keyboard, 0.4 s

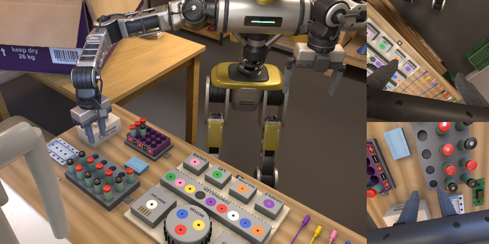R -263 678 795, 1 100 0, -63 1 -78, 34. L 334 474 750, 0 100 0, 100 0 -7, 110. Base. Camera 797, 0 62 79, 100 -1 0

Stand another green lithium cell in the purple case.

R> a38 f43 s28
